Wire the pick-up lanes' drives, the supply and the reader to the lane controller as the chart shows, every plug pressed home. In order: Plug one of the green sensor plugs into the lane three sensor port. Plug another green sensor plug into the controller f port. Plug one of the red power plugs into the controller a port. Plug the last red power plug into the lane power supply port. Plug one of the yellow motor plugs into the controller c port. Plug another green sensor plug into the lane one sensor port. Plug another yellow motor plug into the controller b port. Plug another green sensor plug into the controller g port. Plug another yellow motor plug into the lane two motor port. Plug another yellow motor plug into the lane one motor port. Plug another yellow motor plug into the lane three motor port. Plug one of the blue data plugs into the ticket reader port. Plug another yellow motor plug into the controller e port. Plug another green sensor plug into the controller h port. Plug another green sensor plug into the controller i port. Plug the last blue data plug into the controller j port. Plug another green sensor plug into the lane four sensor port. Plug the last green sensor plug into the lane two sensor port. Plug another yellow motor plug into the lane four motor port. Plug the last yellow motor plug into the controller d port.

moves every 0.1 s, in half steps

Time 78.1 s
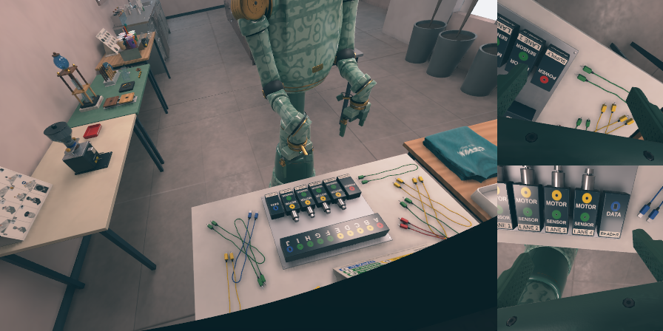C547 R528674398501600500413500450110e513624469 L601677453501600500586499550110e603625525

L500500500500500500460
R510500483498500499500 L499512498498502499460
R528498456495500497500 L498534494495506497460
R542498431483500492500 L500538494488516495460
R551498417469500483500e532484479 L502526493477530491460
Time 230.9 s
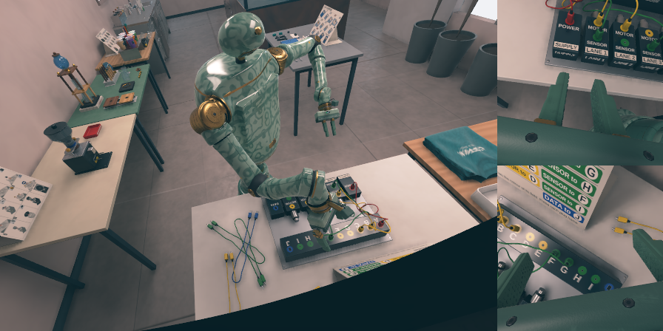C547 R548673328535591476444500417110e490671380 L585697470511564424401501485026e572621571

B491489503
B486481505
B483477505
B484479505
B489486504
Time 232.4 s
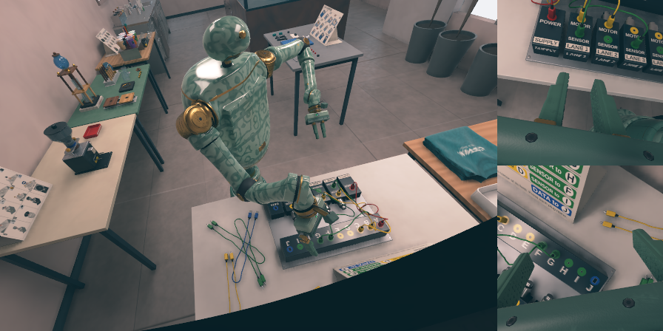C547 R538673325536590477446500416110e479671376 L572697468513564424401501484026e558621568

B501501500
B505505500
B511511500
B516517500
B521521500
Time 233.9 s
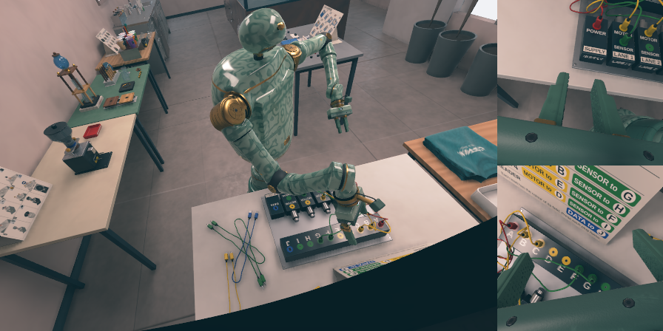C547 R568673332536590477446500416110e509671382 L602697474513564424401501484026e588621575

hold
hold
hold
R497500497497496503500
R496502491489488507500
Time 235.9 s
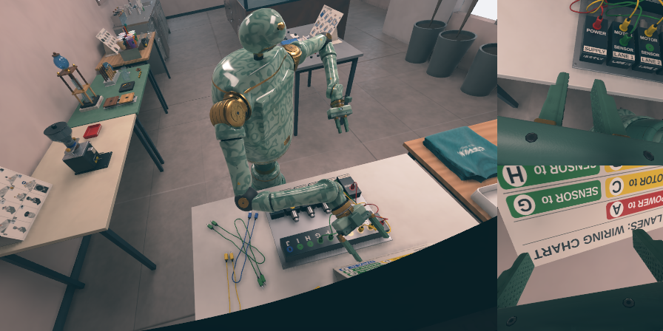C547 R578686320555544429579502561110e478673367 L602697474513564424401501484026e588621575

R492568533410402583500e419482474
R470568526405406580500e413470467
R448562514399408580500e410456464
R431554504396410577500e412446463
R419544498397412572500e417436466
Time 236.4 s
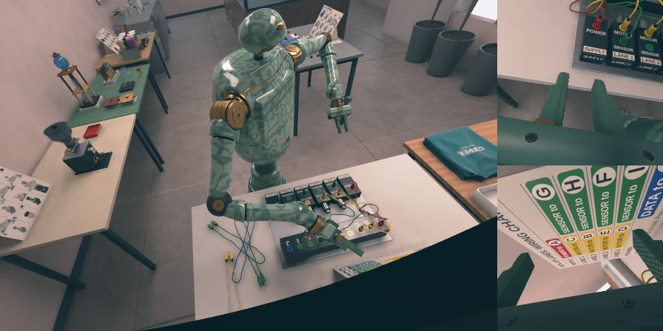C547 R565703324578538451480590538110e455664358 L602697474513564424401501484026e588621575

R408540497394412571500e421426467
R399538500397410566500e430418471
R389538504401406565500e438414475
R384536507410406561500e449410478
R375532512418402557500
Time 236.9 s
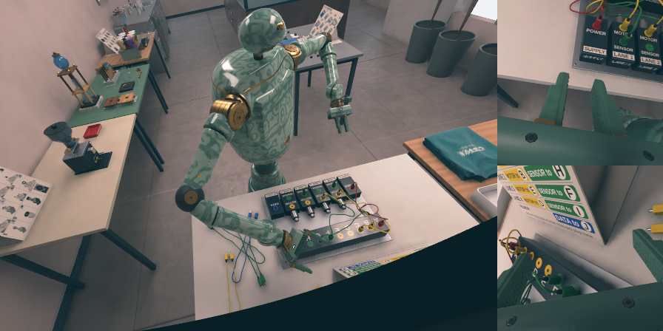C547 R536714325581556481452544424110e437642351 L602697474513564424401501484026e588621575

R369528513427402552500
R365522514436402548500e478410487
R361512515446402545500
R364500511456406538500
R367496512466410536500
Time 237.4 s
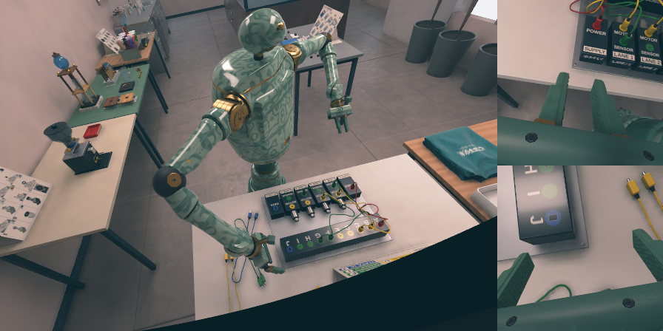C547 R499718329555583508532488406110e430617348 L602697474513564424401501484026e588621575

R374488510475416531500
R380480507481420530500e506432500
R394476505488430526500e509438502
R406474504493438522500e513448501
R420472502497446519500e509456504
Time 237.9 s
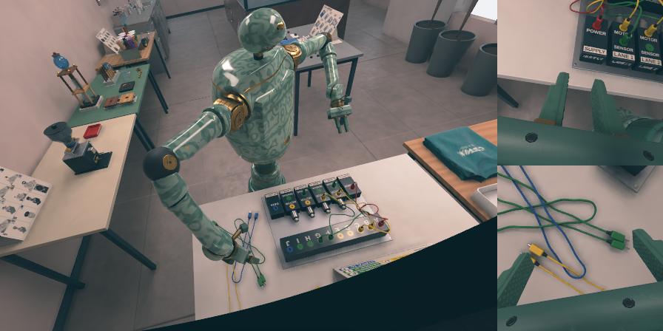C547 R469712331522595522586492450110e432600348 L602697474513564424401501484026e588621575

R432472501500456515500e509464504
R449476501501466512500e509474502
R461482500501474510500e508482500
R477488500502484506500e506488500
R490494501
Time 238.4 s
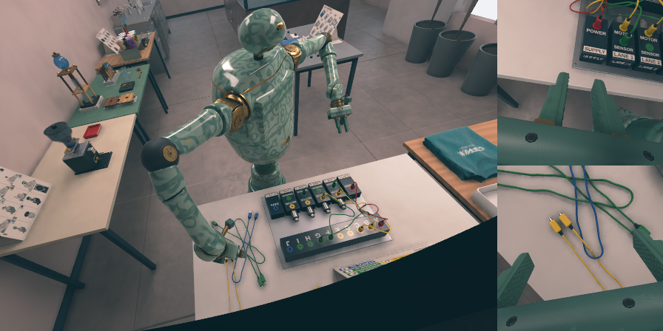C547 R458707331507596527597500474110e434593349 L602697474513564424401501484026e588621575

R496498501500498500500
hold
hold
hold
R500528500512490499460
R499556498524478496460
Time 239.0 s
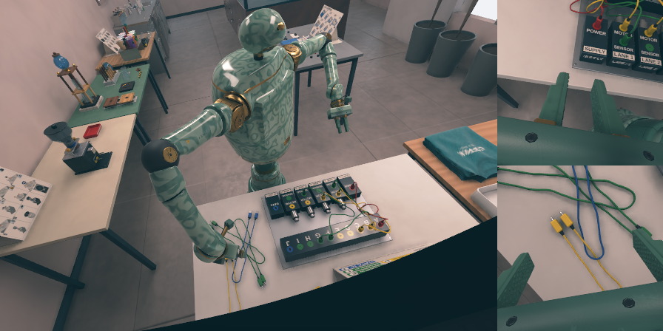C547 R458709331507595530597500478102e433597348 L602697474513564424401501484026e588621575

R499568498532470496460
R498568499534466497460
R494570502535466499460
R495572505533468502489
R499568511528474503500
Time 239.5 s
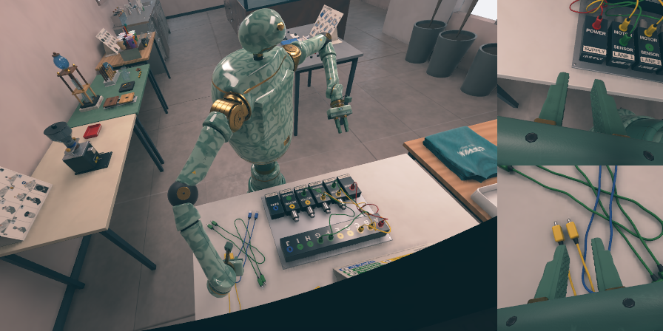C547 R456729331496580560600499508026e435641351 L602697474513564424401501484026e588621575

R501558512517480504500
R502534508509488504500
hold
hold
hold
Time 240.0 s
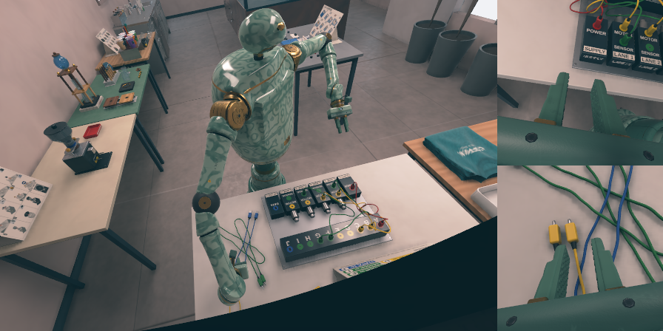C547 R457737333488574566598500517026e447653352 L602697474513564424401501484026e588621575

R500500500498500501496
R499502502
R495504505
R494506508
R494506508
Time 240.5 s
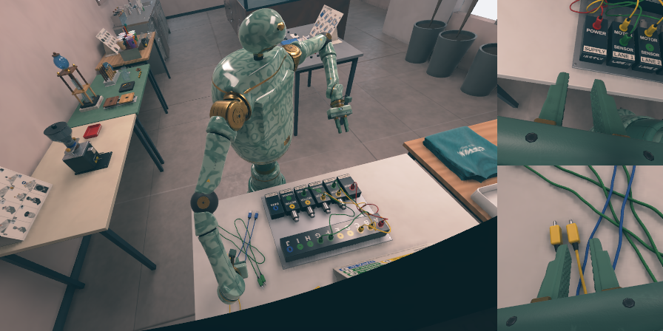C547 R456738334488574566598501517022e445653353 L602697474513564424401501484026e588621575

R496506507500498500500
R496506507
R494506508
R494506508
R496506507500498500500
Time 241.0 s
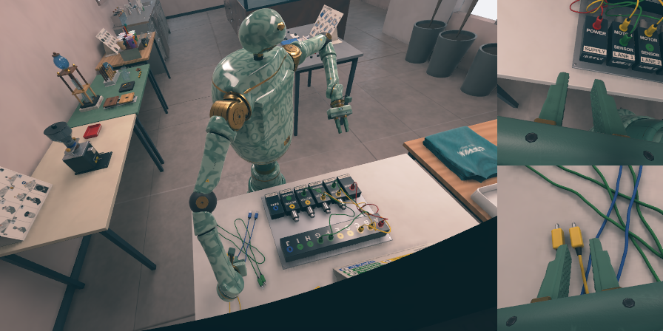C547 R455740336487574566598501518022e444653353 L602697474513564424401501484026e588621575

R496506507
R496508507
R496508507
R496508507
R498508507500498500500
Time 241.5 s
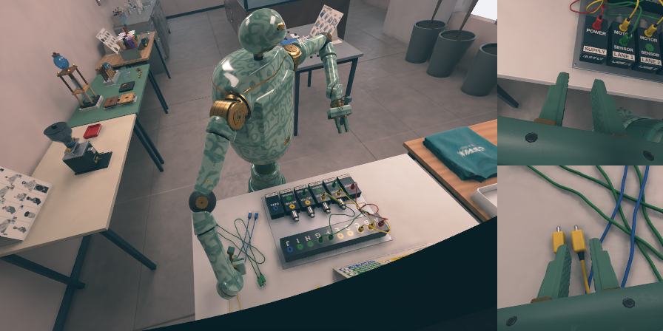C547 R453742338487574566598501519022e443654354 L602697474513564424401501484026e588621575

R498508507
R498508507
R498508507
R497508505
R499506504
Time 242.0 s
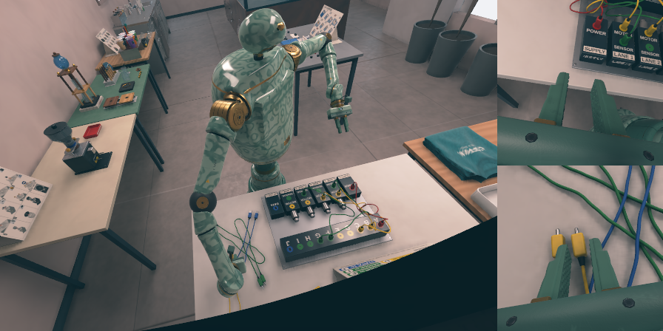C547 R453744340486574566598501520022e443655355 L602697474513564424401501484026e588621575

R499506504
R499506504
R500508506
R498512507
R500500500
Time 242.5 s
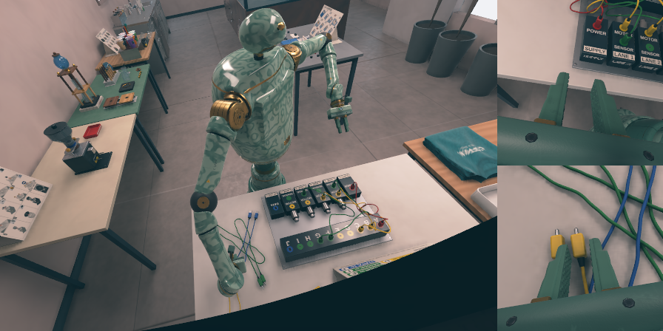C547 R453745340486574565598501520022e444656355 L602697474513564424401501484026e588621575

hold
hold
hold
hold
hold
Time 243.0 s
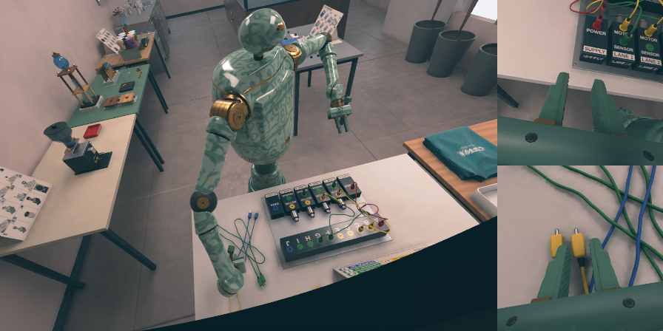C547 R453745340486574566598501520022e443656355 L602697474513564424401501484026e588621575

R500500500500500500504
hold
R499496498
R500484494
R505472486
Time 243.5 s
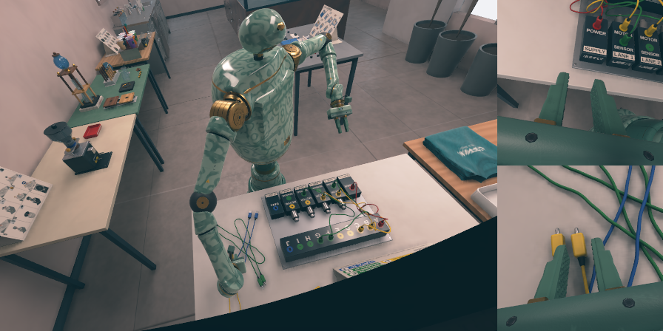C547 R453743339486574565598501520026e443655355 L602697474513564424401501484026e588621575

R509468479499500498500
R514472476
R519478478
R518488483502500499500
R512496491
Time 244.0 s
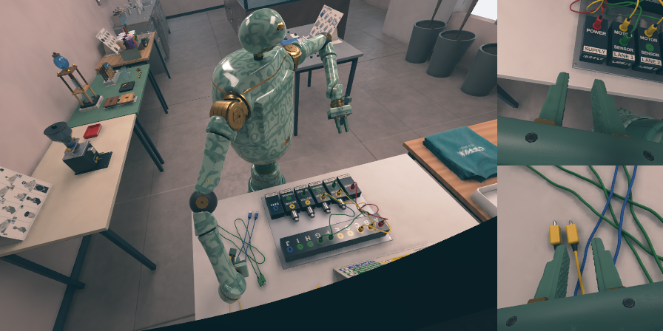C547 R457737334487574566598500520026e445653353 L602697474513564424401501484026e588621575

hold
hold
R498498501500500500496
R499500502
R495500505
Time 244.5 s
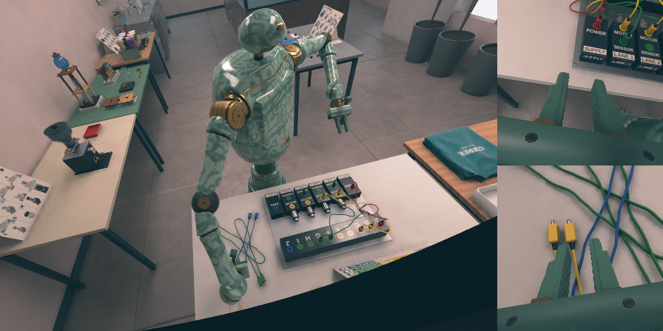C547 R457737334487574566598500520022e446653353 L602697474513564424401501484026e588621575

R494502510
R494502510
R494502510
R494502510
R494500510
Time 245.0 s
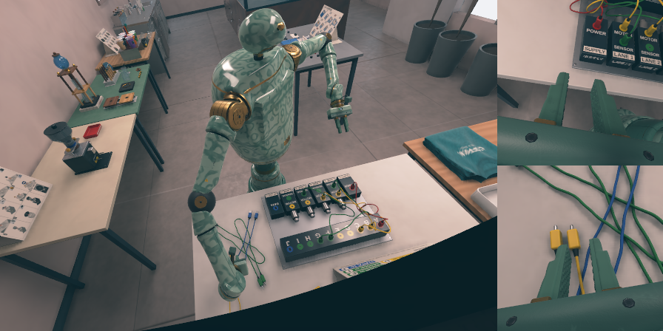C547 R456738336487574566598500520022e443652353 L602697474513564424401501484026e588621575

R494500510
R494502510
R496502509
R494502510
R494500510
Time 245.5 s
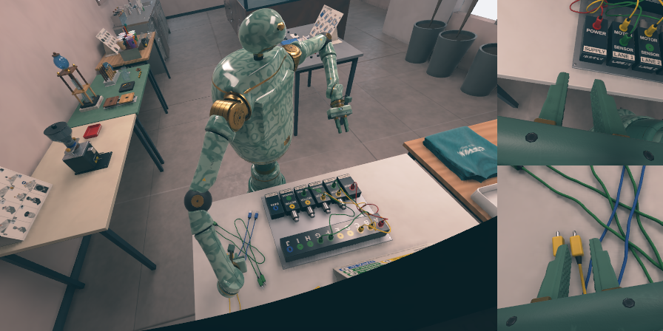C547 R455738338487574566598500520022e440651354 L602697474513564424401501484026e588621575

R494502510
R494504510
R494504510
R494504510
R496506507
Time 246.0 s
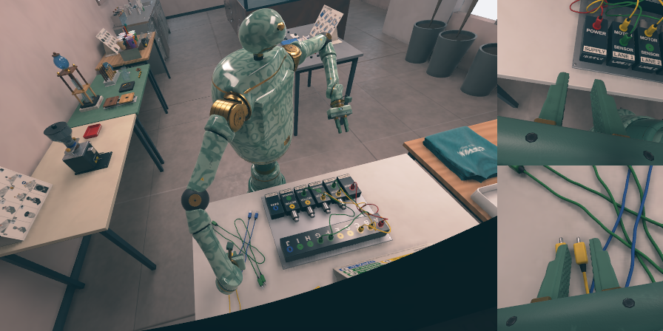C547 R453739341487574566598500520022e438650354 L602697474513564424401501484026e588621575

R497508505
R497510505
R499510504
R499510502
R498510501
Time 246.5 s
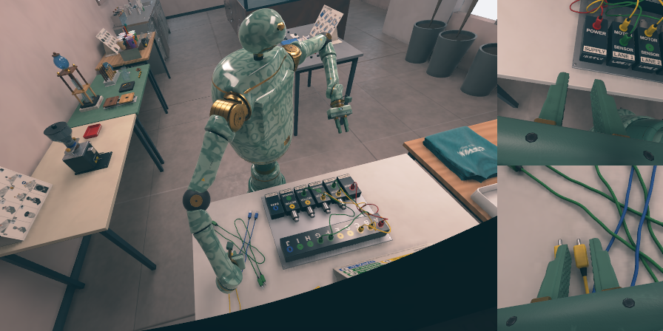C547 R452742342487574566598500520022e439652355 L602697474513564424401501484026e588621575

R500510500
R500510500
R499508498
R500506500
R500508500
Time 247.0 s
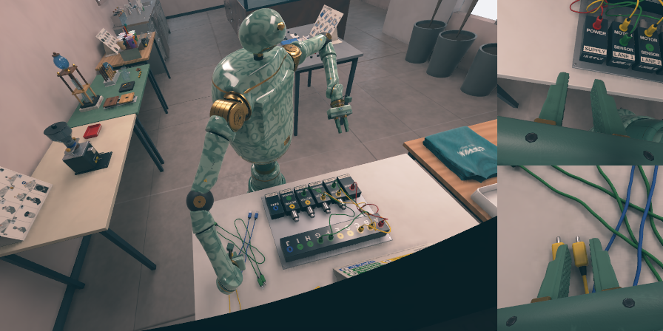C547 R452744342487574566598500520022e441655356 L602697474513564424401501484026e588621575

R500512500
R500500500
hold
hold
hold
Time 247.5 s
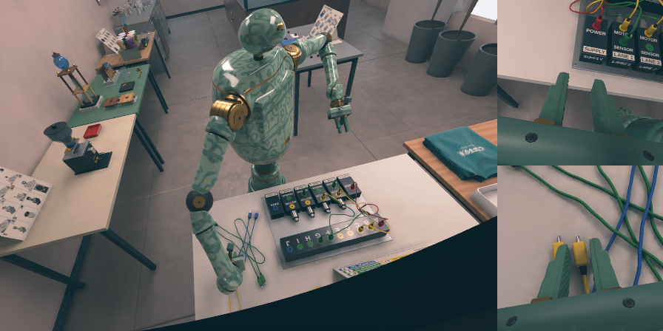C547 R452744342487574566598500520022e440654356 L602697474513564424401501484026e588621575

hold
hold
hold
R500502500500500500504
hold
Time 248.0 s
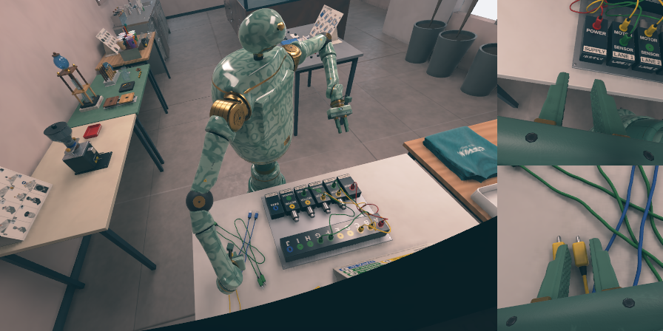C547 R453744342487574566598500520025e440654356 L602697474513564424401501484026e588621575

R499496498
R502482491499500498500
R506472482
R511470472
R521474468
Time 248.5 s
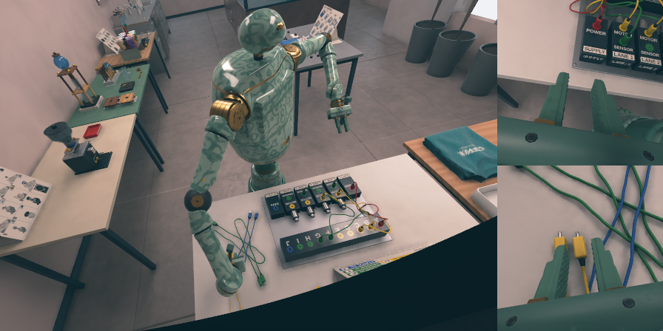C547 R453740339487574566598500520026e440652354 L602697474513564424401501484026e588621575

R521486470
R519494477
R509498487498500501500
hold
hold
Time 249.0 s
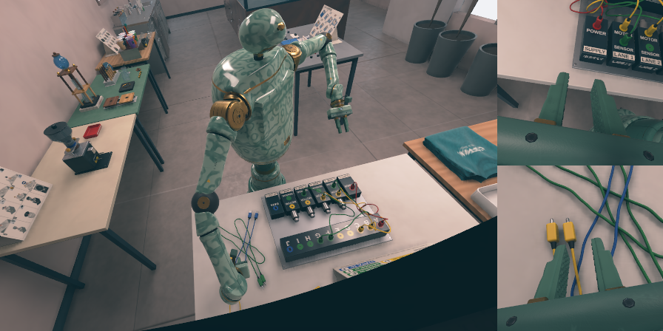C547 R458737333487575565598500520026e446653353 L602697474513564424401501484026e588621575

hold
R486512508500500500486
R473524515
R477532514
R488532509
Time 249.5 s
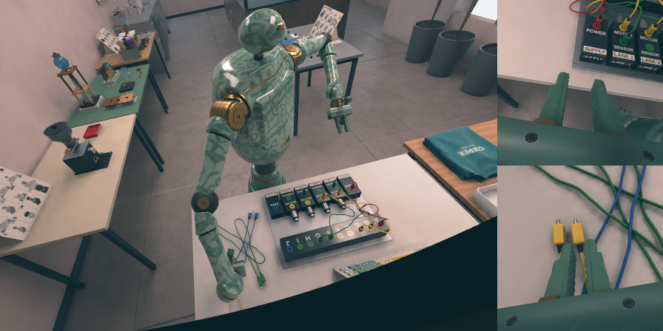C547 R454741335487575565598500520012e446656354 L602697474513564424401501484026e588621575

R496530507
R499524502500500500510
R496514501
R496504501500500500510
R492500500
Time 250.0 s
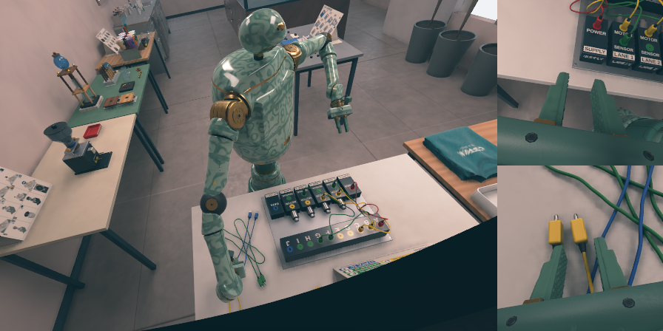C547 R453747336488574566598499519032e451660356 L602697474513564424401501484026e588621575

R494502502500500500510
R492500502
R493500504501500502504
R493500504
R493498504
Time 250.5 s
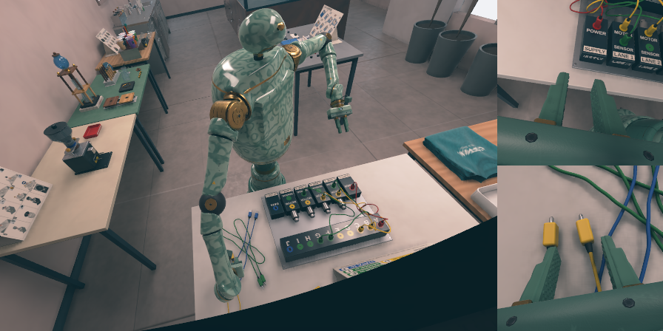C547 R451747337487574566598500519046e450660356 L602697474513564424401501484026e588621575

R496484501498500501500
R501468498
R514462492
R529464486502500499480
R533472483
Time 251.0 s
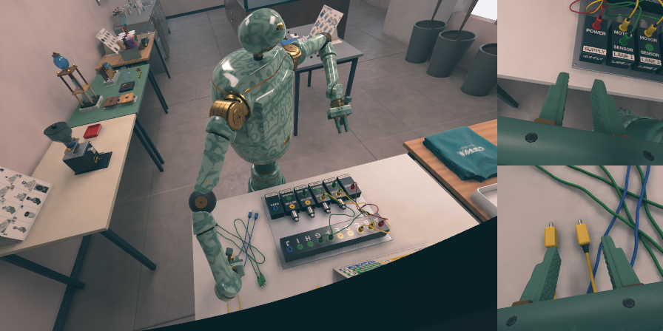C547 R454739335487575565598500520044e444654354 L602697474513564424401501484026e588621575

R529482484500500500500
R516492492
hold
hold
hold
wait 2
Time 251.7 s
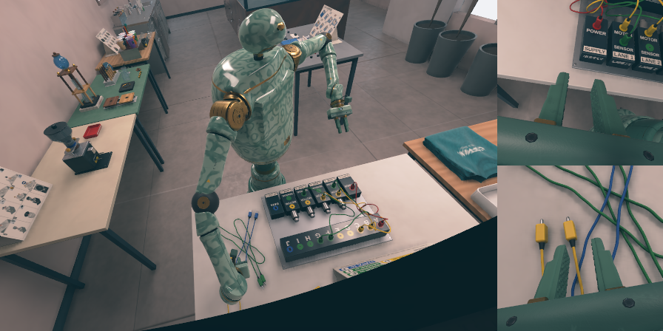C547 R458737333487575565598500520026e446654353 L602697474513564424401501484026e588621575

R499500502
R495502505
R493504506
R494506508
R494506508500498500500
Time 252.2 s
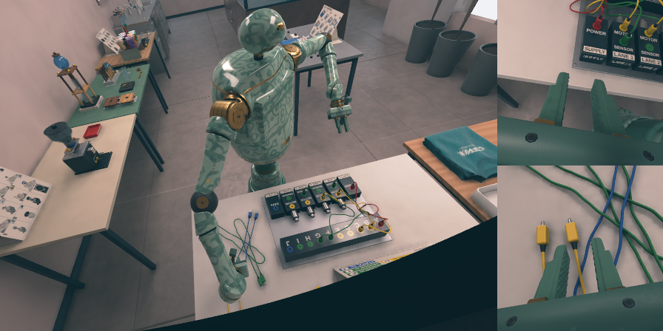C547 R457738335487575565598500519026e445654353 L602697474513564424401501484026e588621575

R492506508
R494506508
R494506508
R494506508
R494504508500498500500
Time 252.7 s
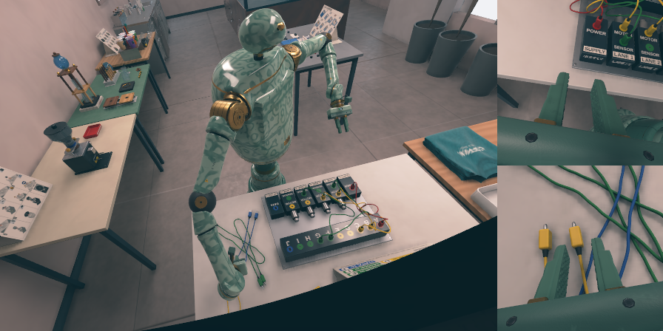C547 R455740337486575565598500520026e443654354 L602697474513564424401501484026e588621575

R496506507
R496506507
R494508508
R493508506500498500500
R498508507
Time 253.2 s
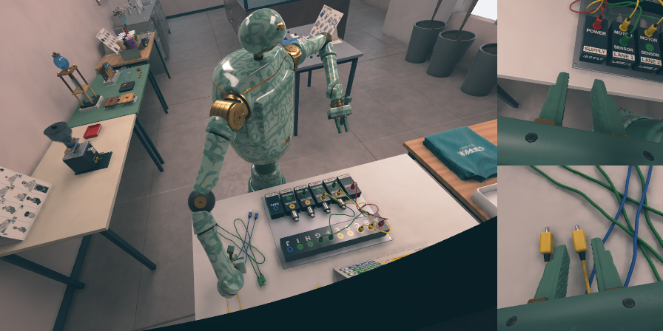C547 R453742339486574565598500522026e442655355 L602697474513564424401501484026e588621575

R498508507
R498508507
R498508507
R497506505
R499506504
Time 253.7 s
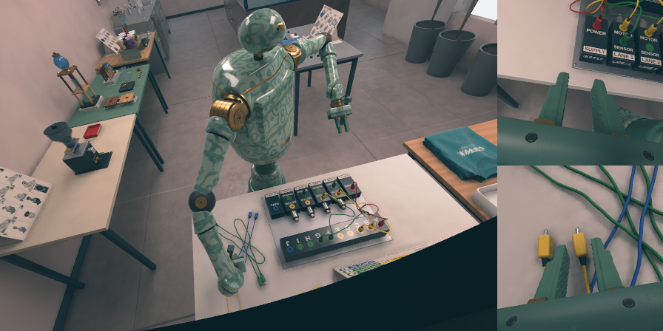C547 R453744340485574565598500522026e442656356 L602697474513564424401501484026e588621575

R499506504
R499506504
R497508505
R497508505
R499506504
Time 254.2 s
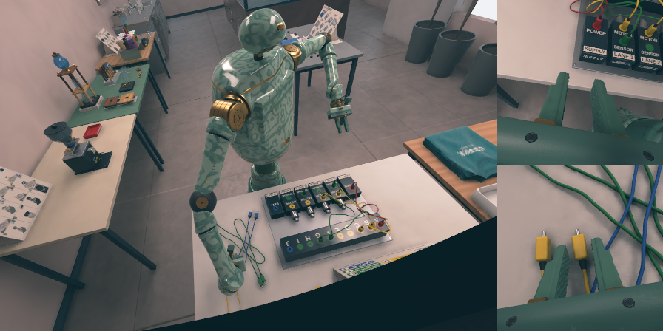C547 R452746341485574565598500522026e442657357 L602697474513564424401501484026e588621575

R499504504
hold
hold
R500500500500500500474
hold
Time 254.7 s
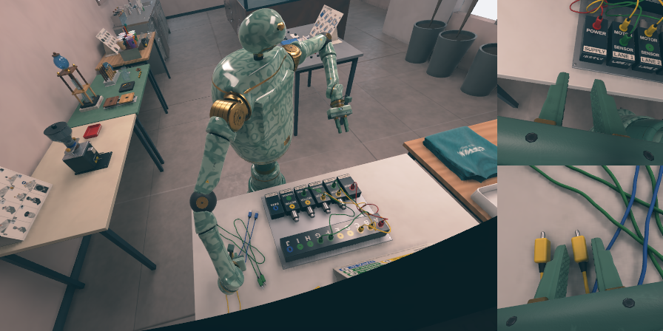C547 R452747342485574565598500522015e442657357 L602697474513564424401501484026e588621575

hold
hold
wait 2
R504464501495494497500
R509428504489488497500e432404476
R520416513480480493500
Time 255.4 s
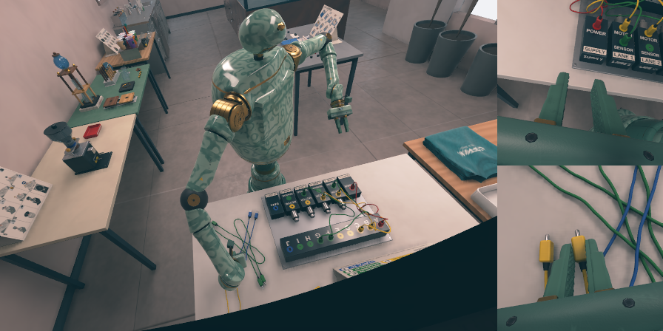C547 R453740342483578560596500527014e435648354 L602697474513564424401501484026e588621575

R533418522475472490500
R545424530472468487500
R553432536469464483500
R558440539470462479500
R560450540471462477500
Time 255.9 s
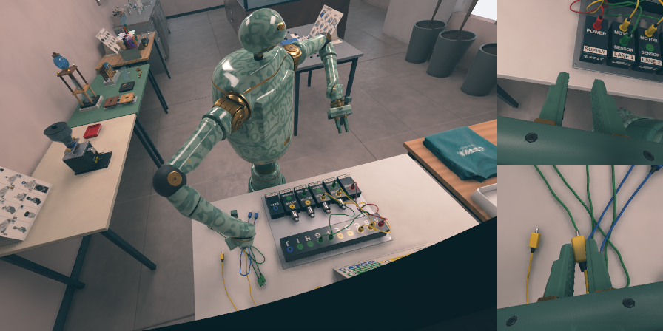C547 R465720350480594529583500556014e432613347 L602697474513564424401501484026e588621575

R563462544473462474500
R565472545475462474500
R567480544474462472500
R569488544475462467500
R570494546478462464500
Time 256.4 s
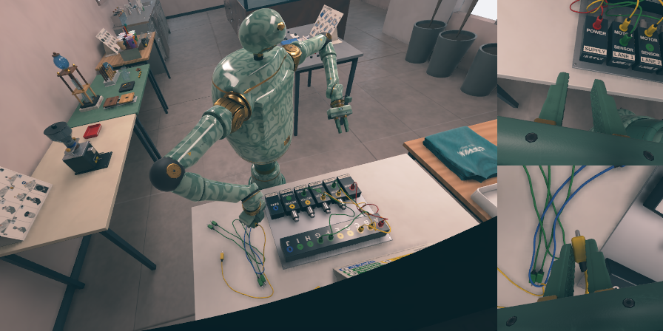C547 R483713363500600500557500582014e433609347 L602697474513564424401501484026e588621575

R567496544481462466500
R567500544485462465500
R570500546486462462500
R570502548488462462500
R570504548490462463500
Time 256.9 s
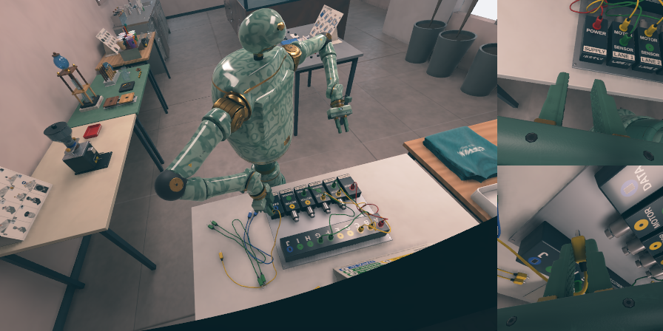C547 R503713375536593491524500597014e429624349 L602697474513564424401501484026e588621575

R571506550494460462500
R573510551498462461500
R578516552500462461500
R576524555503462462500
R568534546503470470500
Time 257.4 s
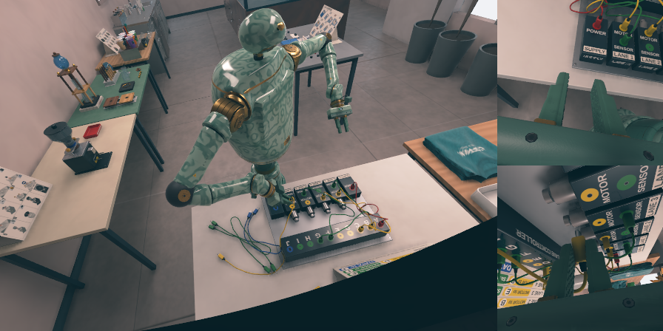C547 R523716390567574508488500599014e428644356 L602697474513564424401501484026e588621575

R556542531503480481500
R536532518503488489500
R512516507501494496500
hold
hold
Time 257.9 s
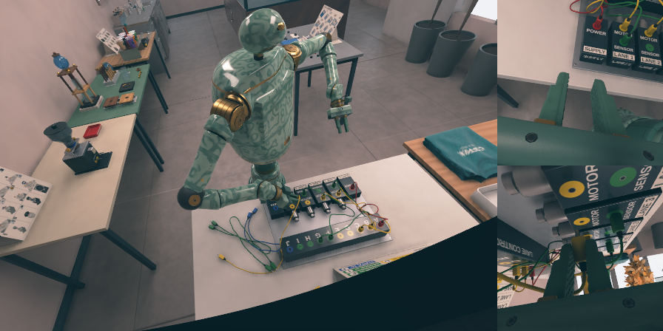C547 R532722394573567517478500597014e432653360 L602697474513564424401501484026e588621575

hold
hold
hold
hold
R518502506
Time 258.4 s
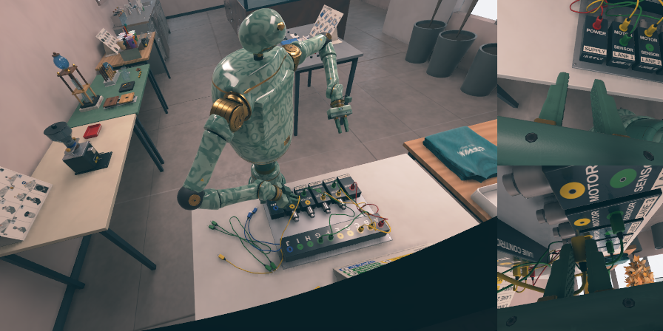C547 R532723394573567516478500597014e432653359 L602697474513564424401501484026e588621575

R536504511499500498500
R545504515501500498500
R543506516501500498500
R534512512
R525518510499500498500
